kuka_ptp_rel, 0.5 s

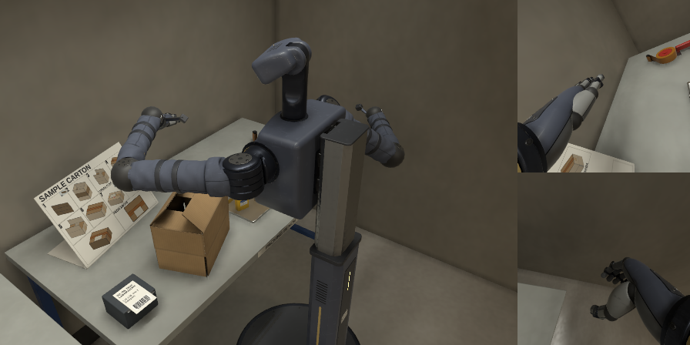R joints -47 32 70 89 28 -66 63, 69 -793 105, 19 -7 -98, -31 -95 1, 60, tips 15 9 125, 21 84 125, 4 84 125, -12 85 122, -27 87 109. L joints 84 28 -81 88 78 -43 8, 619 -31 310, 16 -22 -96, -56 78 -28, 29, tips 56 -104 74, 27 -144 97, 4 -153 102, -17 -144 98, -40 -122 86. Torso joints 725. Base. Camera -524 977 1088, 49 -68 -54, -82 -57 -2

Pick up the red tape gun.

R: PTP_REL {A1 0.03, A2 0.03, A3 -0.01, A4 -0.07, A5 0.01, A6 0.01, A7 -0.02}
R: GRIP(59.8)
L: PTP_REL {A1 0.02, A2 0.06, A3 0.02, A4 0.07, A5 0.01, A6 -0.04, A7 0.00}
SET_base({forward -0.1, left 0.0, turn_left 16.85})
